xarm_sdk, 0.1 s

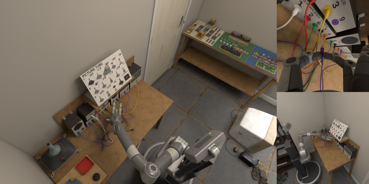R 679 126 108, 67 -44 -60, 20 -67 72, 4, tips 0 -17 158, 30 124 158, 0 11 161, -30 124 157. Camera 117 593 1460, 33 -49 -81, -77 -63 7
arm.set_servo_cartesian([679.4, 126.1, 107.9, 129.9, -21.1, 40.1])
arm.set_gripper_position(21)
arm.move_thumb(0.0, -16.5, 157.8)
arm.move_index(30.3, 123.6, 158.0)
arm.move_middle(0.0, 10.5, 161.2)
arm.move_ring(-30.3, 124.3, 157.4)

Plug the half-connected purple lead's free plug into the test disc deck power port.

arm.set_servo_cartesian([709.7, 126.2, 118.3, 125.5, -19.1, 32.9])
arm.set_gripper_position(0)
arm.move_thumb(0.0, 5.7, 142.1)
arm.move_index(30.3, 126.5, 154.9)
arm.move_middle(0.0, -24.6, 131.5)
arm.move_ring(-30.3, 125.5, 156.2)
